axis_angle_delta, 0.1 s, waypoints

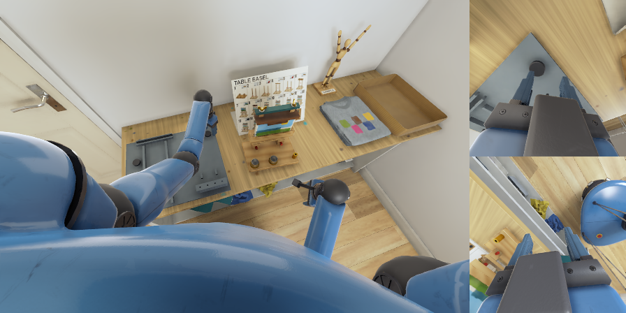R 360 -244 854, 25 -2 -97, -97 2 -25, 66. L 627 269 811, 1 0 -100, -38 -93 0, 53. Base. Camera 94 14 1558, 47 10 -88, 21 -98 0

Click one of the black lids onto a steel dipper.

right position: 0.0 0.0 0.1; rotation: 0.88 0.45 -0.17 0.3
left position: 0.9 2.3 -1.5; rotation: 0.80 0.52 0.31 0.8
base: 0.0 0.0 0.0
